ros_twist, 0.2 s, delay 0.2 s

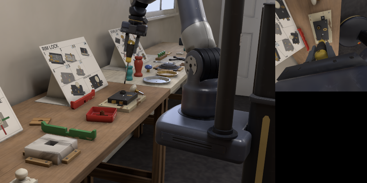R 495 -234 1016, 12 13 -98, -94 -29 -15, 33. Base. Camera -315 1121 1266, 47 -84 -27, -87 -50 2

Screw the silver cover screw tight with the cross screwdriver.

twist: {linear: {x: 0.018, y: 0.056, z: -0.071}, angular: {x: -0.25, y: 0.14, z: 0.91}}
gripper: {position: 0.000}
cmd_vel: {linear: {x: 0.000, y: 0.000}, angular: {z: 0.00}}
